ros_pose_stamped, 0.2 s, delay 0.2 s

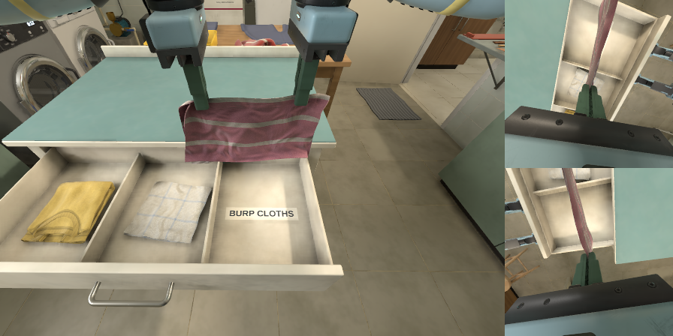R 550 -79 980, 0 2 -100, 100 7 0, 2. L 539 81 979, 1 -5 -100, -100 -7 -1, 2. Base. Head 0 48. Camera 239 0 1150, 67 0 -74, 0 -100 0
right_pose: {position: {x: 0.5500, y: -0.0789, z: 0.9799}, orientation: {x: -0.682, y: -0.731, z: -0.008, w: 0.007}}
right_gripper: {position: 0.0022}
left_pose: {position: {x: 0.5391, y: 0.0814, z: 0.9788}, orientation: {x: 0.731, y: -0.682, z: 0.021, w: 0.013}}
left_gripper: {position: 0.0024}
base: {forward: 0.0000, left: 0.0000, turn_left: 0.000}
head: {pan: 0.001, tilt: 0.839}

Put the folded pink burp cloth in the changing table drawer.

right_pose: {position: {x: 0.5544, y: -0.0829, z: 0.9800}, orientation: {x: -0.643, y: -0.765, z: -0.006, w: 0.000}}
right_gripper: {position: 0.0000}
left_pose: {position: {x: 0.5262, y: 0.0749, z: 0.9786}, orientation: {x: 0.765, y: -0.643, z: 0.021, w: 0.012}}
left_gripper: {position: 0.0000}
